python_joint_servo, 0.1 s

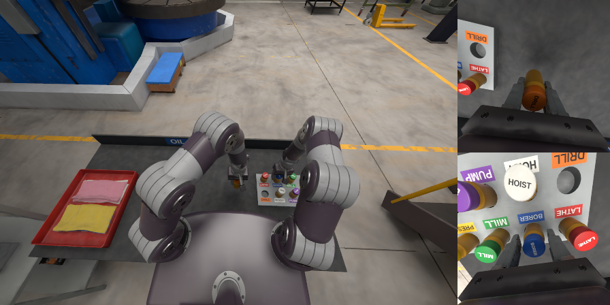R joints 12 41 39 87 -1 13 -13, 414 -267 70, 0 0 -100, -3 100 0, 54. L joints -37 32 33 98 0 17 39, 347 -26 133, 0 0 -100, -3 100 0, 38. Torso joints 814. Base. Camera 15 1 879, 57 3 -82, 5 -100 0
right.servo_j([0.214, 0.709, 0.688, 1.518, -0.009, 0.223, -0.235])
right.gripper.move(0.054)
left.servo_j([-0.645, 0.566, 0.570, 1.711, -0.004, 0.290, 0.683])
left.gripper.move(0.038)
torso.move(0.814)
base.move(0.000, 0.000, 0.000)

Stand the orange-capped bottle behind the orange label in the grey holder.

right.servo_j([0.214, 0.631, 0.674, 1.571, -0.008, 0.265, -0.236])
left.servo_j([-0.645, 0.565, 0.570, 1.712, -0.004, 0.290, 0.683])
left.gripper.move(0.034)
